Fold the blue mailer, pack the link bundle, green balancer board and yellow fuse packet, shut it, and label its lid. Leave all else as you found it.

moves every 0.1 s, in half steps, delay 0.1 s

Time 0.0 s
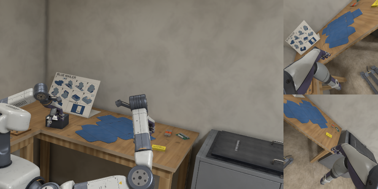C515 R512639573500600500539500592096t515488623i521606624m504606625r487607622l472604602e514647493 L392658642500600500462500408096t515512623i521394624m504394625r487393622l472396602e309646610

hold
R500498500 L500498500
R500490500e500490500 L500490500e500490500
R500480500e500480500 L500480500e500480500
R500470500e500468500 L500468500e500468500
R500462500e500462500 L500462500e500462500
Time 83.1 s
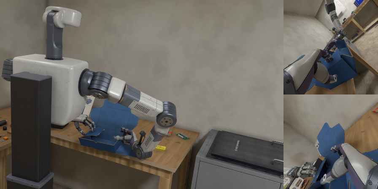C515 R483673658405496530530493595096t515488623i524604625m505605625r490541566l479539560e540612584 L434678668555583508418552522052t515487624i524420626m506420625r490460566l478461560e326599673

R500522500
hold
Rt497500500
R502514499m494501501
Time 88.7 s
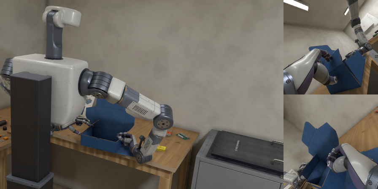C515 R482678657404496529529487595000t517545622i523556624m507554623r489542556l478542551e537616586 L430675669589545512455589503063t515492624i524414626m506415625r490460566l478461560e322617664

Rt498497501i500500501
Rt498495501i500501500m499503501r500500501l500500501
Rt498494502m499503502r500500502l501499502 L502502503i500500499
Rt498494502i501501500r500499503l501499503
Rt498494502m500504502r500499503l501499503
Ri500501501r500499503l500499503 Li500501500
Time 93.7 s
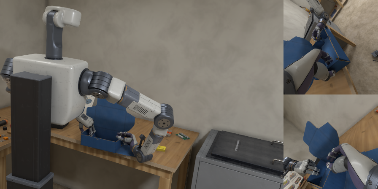C515 R483675658404497529529487595009t515535624i524560625m507559625r490540565l479539559e539612584 L433684669505595530403497525020t515470624i523434625m506435625r490457557l479459552e328619666

R491458501514498469500 Lt500500499r500501504l500501503
R488472503519496454500e519456484 Lt500500499i501500500l500501503
R486480504523496445500 Lt501500500r500500502
R483484503526496441500 Lt500498500r500500502
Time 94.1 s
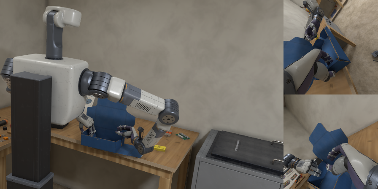C515 R481668658405513528524475594016t515532624i524562625m506562625r490540566l479539559e542606580 L433684669505595530403497525022t515471624i523434626m506435625r490459562l478460556e328619666

R482486501525496439500 Lt501494499i499502499m500502500r499500500
R482484501525496439500 Lt500494499i499502499r500500498l501500498
R480486502526496441500 Lt500496499
R480486502526496441500 Lt500497500m500501500l500499498
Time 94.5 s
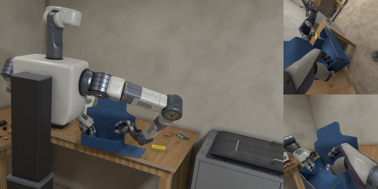C515 R478666658417546531506453588016t515532624i524562625m506562625r490540566l479539559e545599575 L433684669505595530403497525021t515470624i523433625m506435625r490459562l479460556e328619666

R479492503523496440500 Lt501498500i500501500
R479498503517496439500
R476504507512490442500t500505500i500496500m500496500 Lt500499500m501500500r500500501l501500501
R476510510508480442500 Li500501500l501501502
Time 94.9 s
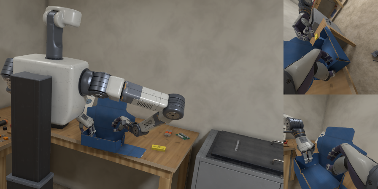C515 R474666659444573538478443579016t515532624i524562625m506562625r490540566l479539559e546597570 L433684669505595530403497525022t515470624i523433625m506435625r490459561l478460555e328619666

R474520515504474444500i500496500m500496500 Lt501500500r500500502
R473528518499472443500t500504500i500495500m500496500 Ll500501502
R472534519493474444500m500496500 Li500501500m499500500r500500502
R472538519490474443500t500504500i500495500m500496500e479552543
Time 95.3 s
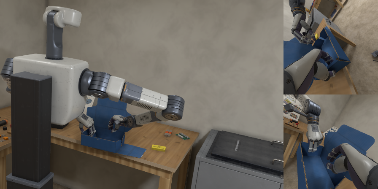C515 R470671662470590531445457571004t515537624i524556625m506557625r490540566l479539559e544603574 L433684669505595530403497525023t515471624i524433626m507435625r490459563l479461557e328619666

R474544522488474444500t500504500i500495500m500496500e475546561 Ll500500501
R475550521489476449500t500504500m500496500e472538572
R478558518490482459500t500503499i499498499m500499499
R484568512494490478500t501513495i498493497m500494497r500500498l500500498 Lr500500501
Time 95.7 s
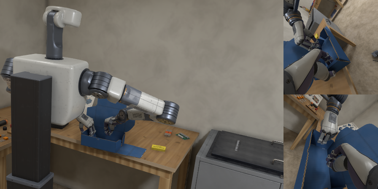C515 R466680666500598521422486562000t515541624i524551626m506552625r490540566l479539559e539611587 L433684669505595530403497525023t515471624i524433626m506434625r490459564l479461558e328619666

R488568507498496489500t503524489i497488495m499489494r500500497l500500497
R495560503t502518492i498490496m499491496r500500497l501500497
R497544499500500500500t501508497i498495498m500496499r500500497l501501497 L500504500499500505500t499500500i500501500
R500522500t501500501i499499500m501500501r500500497 L501508502493502516500t500499500i500499500
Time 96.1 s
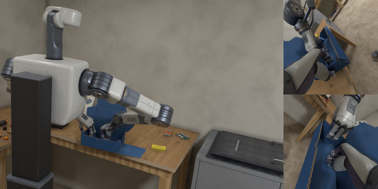C515 R464692667506598520420493559000t514545623i524548624m505550624r490540563l479539557e535617590 L433684669505595530403497525023t515471624i524433626m506434625r490459565l479461558e329619667

Rt501501500m501500500r500500497l500500498 L504512502487502526500t500502500i500498500m500498500
Rt502507498i500499500m501498499r500501498l500501498 L505514504486502531500t500504500i500496500m500496500
Rt504519492i498494497m500491495l500501499 L505514504486502531500
Rt505530484i496488494m499486492r500501499l500501499 L503512505488502530500
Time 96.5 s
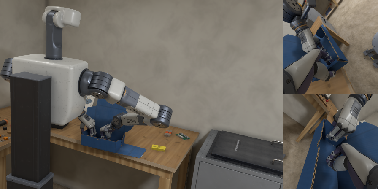C515 R464692667506598521420492559000t514543624i523547624m506551625r490541560l479540554e535617590 L433686669488597523405482527029t515474624i524429626m506431625r490459565l479461558e339615671

Rt505532483m498486491r500501498l500501499 L502510503489500525500t500494500i500502500r500501501l500500501
Ri496488494l500501498 L502506503495500515500t500494500
Rr500501498 Lt500494500
Rt505529484 Lt500496500
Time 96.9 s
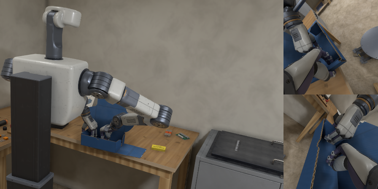C515 R463692667505598520420492559000t514546623i523546624m506550624r490542558l478542552e535617590 L433688669475595517409471529026t515470625i524429626m506430625r490460566l478461559e345614673

Rr499501498l500500499 Lt500496499i500505499m500503499
Lt502484494i499511497m500509497r500499498l501500499
Lt503472488i498517495m500514495r500500497l501500497
Rt505522488i498492496m499490494r500501498l500501498 Lt504469486i498518495m500516494
